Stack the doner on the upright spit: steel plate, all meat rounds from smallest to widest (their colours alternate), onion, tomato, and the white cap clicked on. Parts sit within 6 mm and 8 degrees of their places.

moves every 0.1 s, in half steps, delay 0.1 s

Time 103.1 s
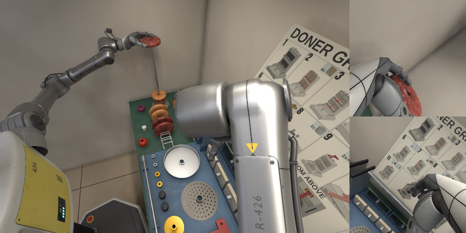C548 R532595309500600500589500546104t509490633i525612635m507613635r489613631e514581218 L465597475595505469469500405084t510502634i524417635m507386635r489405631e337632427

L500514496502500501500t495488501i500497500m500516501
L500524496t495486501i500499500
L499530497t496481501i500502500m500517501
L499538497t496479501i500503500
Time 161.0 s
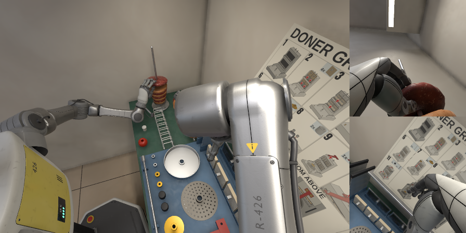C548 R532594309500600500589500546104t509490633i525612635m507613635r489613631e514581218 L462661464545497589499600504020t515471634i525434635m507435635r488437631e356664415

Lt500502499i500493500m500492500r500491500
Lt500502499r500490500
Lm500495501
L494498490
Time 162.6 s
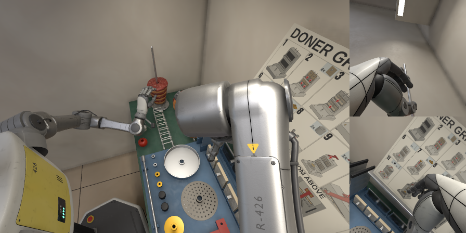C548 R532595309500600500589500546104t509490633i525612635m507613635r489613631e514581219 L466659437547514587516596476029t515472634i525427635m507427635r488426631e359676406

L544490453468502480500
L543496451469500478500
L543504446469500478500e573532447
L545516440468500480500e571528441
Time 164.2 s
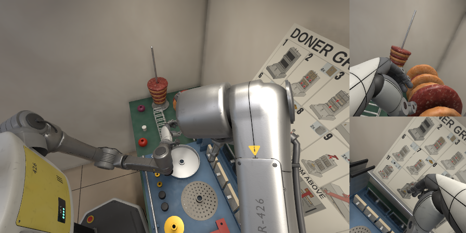C548 R533595308500600500589500546104t509490633i525612635m507613635r489613631e514581218 L500681391565549559556522420029t515472634i525427635m507427636r488426631e403694353

hold
hold
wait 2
L497500505
hold
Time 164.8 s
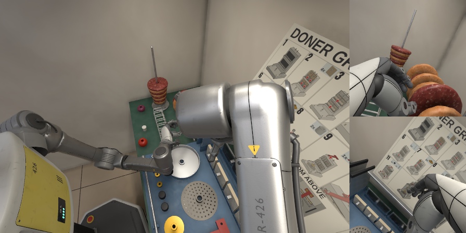C548 R533595308500600500589500546104t509490633i525612635m507613635r489613631e514581218 L500681391564549559557521420029t515472634i525427635m507427636r488426631e403694353

hold
L497498501
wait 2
L511506506
L531518510498498499500
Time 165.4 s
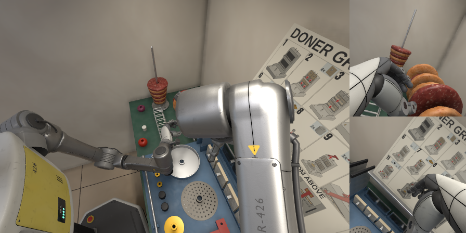C548 R533595308500600500589500546104t509490633i525612635m507613635r489613631e514581218 L500682392564549559557521420029t515472634i525427635m507427636r488426631e403694353

L541526513
L541526513
L539524512
L537524511e533482507
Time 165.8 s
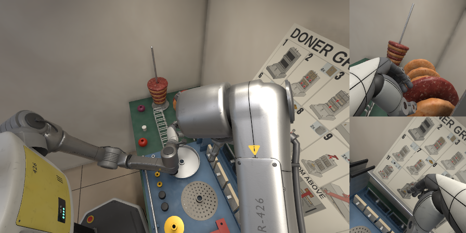C548 R533595308500600500589500546104t509490633i525612635m507613635r489613631e514581218 L508687394564549559558521421029t515472634i525427635m507427636r488426631e409692353

L536524509e533482507
L535524510
L525516509
hold
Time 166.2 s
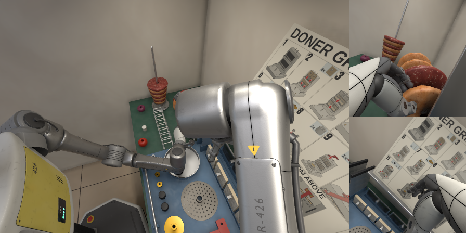C548 R533595308500600500589500546104t509490633i525612635m507613635r489613631e514581218 L517693396564549560558521421028t515472634i525427635m507427635r488426631e415688353

hold
Li500499500m500501499
Lt501497500i500503500m500504500r500504500
Lt501496500m500505500
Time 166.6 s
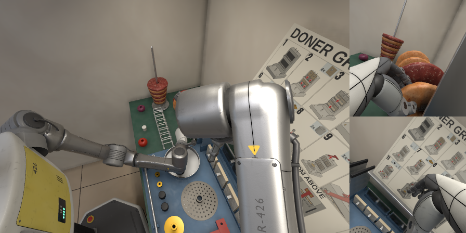C548 R532595308500600500589500546104t509490633i525612635m507613635r489613631e514581218 L518693397564549559557521421028t515472634i525427635m507428635r488426631e416688353

Lr500505500
Lt501497500i500504500m500505500r500505500
Lt500501500m500501500
Li500504500r500499500
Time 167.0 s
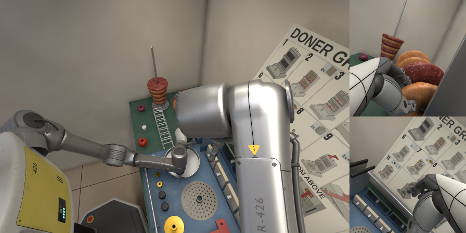C548 R533595308500600500589500546104t509490633i525612635m507613635r489613631e514581219 L518693397564549559557521421021t515469634i525430635m507432636r488431631e416688354

Li500504500m500499499
Li500504500
Lt500498500i499500500m500501500r500501500
Lt502482495i498508497m499506498r501503499
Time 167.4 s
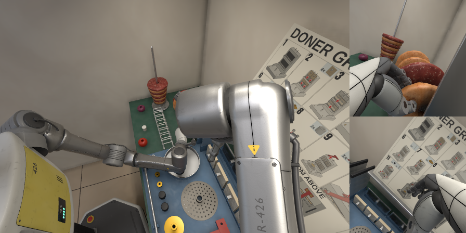C548 R533595308500600500589500546104t509490633i525612635m507613635r489613631e514581218 L518693397564549559557521421021t515470634i525434636m507432635r488430631e416688354

Lt504467488i498517493m499511496r501505499
Lt505461482i498522491m499513495r500506498
Lt504463483i497522491m500512495
Lt504463483i496522491m500513495r500505498
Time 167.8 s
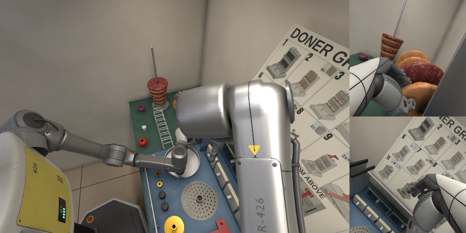C548 R533595308500600500589500546104t509490633i525612635m507613635r489613631e514581218 L518693397564549559557521421015t516465633i526435635m506434635r489432631e416688353

L497498501t504463483
Lt504464483i498523490
Lt504463483r500504499
Lt504464483
L494494499497502501500t503464483
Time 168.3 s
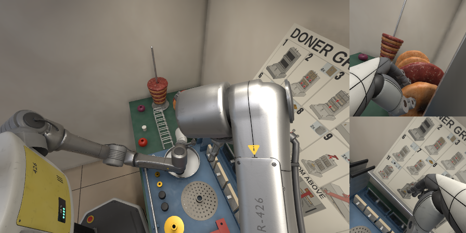C548 R532595308500600500589500546104t509490633i525612635m507613635r489613631e514581218 L518693397564549559557521421014t516465633i523435635m507434635r489433631e416688354

L481482497494508499500t503464483m499513494r500505499
L469466494490516497500t503464482
L460456494487522495500t503463482e450522520
L456450494485524494500t503463482e447516537
